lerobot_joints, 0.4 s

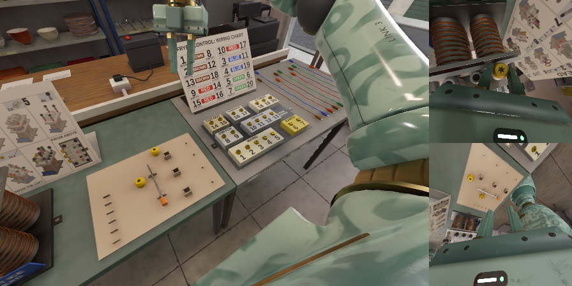R joints 121 32 -101 66 -97 129 35, 532 -190 327, -28 26 -92, -70 -72 1, 30. L joints 95 66 -94 56 -61 90 32, 570 442 190, 30 -74 -61, 90 0 44, 32. Torso joints 294. Base. Camera 149 -37 519, 54 -35 -76, -54 -84 0
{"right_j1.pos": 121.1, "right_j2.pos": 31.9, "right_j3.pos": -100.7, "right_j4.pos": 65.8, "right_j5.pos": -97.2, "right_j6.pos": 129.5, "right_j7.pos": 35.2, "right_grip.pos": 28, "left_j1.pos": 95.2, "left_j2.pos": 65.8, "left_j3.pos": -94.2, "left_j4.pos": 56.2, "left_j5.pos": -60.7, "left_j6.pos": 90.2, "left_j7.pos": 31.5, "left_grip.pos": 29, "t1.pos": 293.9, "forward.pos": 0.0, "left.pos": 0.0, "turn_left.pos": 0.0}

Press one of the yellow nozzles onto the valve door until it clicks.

{"right_j1.pos": 121.1, "right_j2.pos": 32.6, "right_j3.pos": -100.8, "right_j4.pos": 66.1, "right_j5.pos": -97.2, "right_j6.pos": 129.5, "right_j7.pos": 34.9, "right_grip.pos": 28, "left_j1.pos": 94.7, "left_j2.pos": 65.8, "left_j3.pos": -93.5, "left_j4.pos": 60.6, "left_j5.pos": -59.4, "left_j6.pos": 87.9, "left_j7.pos": 34.2, "left_grip.pos": 0, "t1.pos": 293.9, "forward.pos": 0.0, "left.pos": 0.0, "turn_left.pos": 0.0}
